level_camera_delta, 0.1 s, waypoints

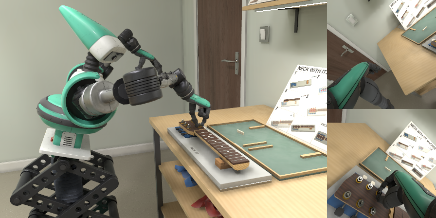R 131 366 1179, -1 100 1, 96 1 28, 2, tips 14 35 124, 16 59 125, 7 45 62, -10 42 56, -22 42 51. L -83 208 1537, 0 100 0, -97 0 -26, 96, tips 15 12 123, 21 -106 124, 4 -106 125, -13 -107 122, -28 -104 102. Base. Camera 432, -1 25 97, 100 5 0

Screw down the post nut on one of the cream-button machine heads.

R502500501499560499498t503513496i501488496m500500500r500502499l501499501 L500500500500500500500 B500500500
